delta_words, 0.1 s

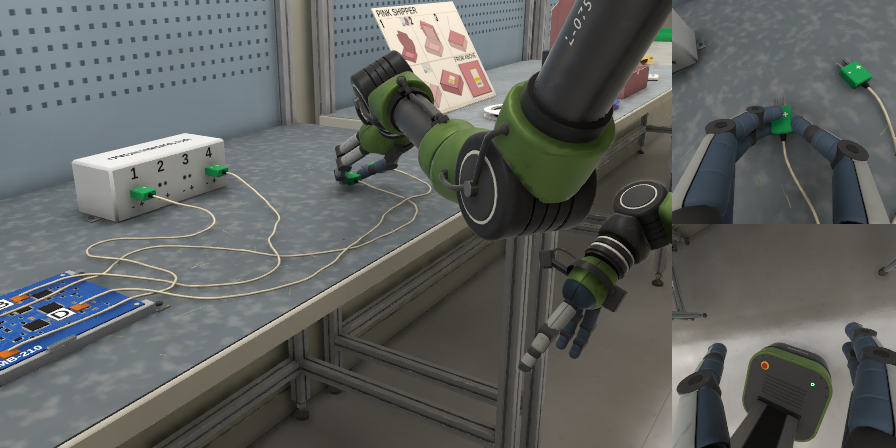R 291 508 855, -39 92 2, 64 26 72, 126, tips 0 -75 146, 12 74 147, -12 74 147. L 22 301 1102, -46 67 59, 87 22 44, 13, tips 0 16 144, 12 -9 143, -12 -20 147. Camera 1190, -1 33 94, 100 3 0

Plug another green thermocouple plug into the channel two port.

R right 0 L left 30 up 19 near 20 ccw 1 close 13t500494498i500500500m500514496
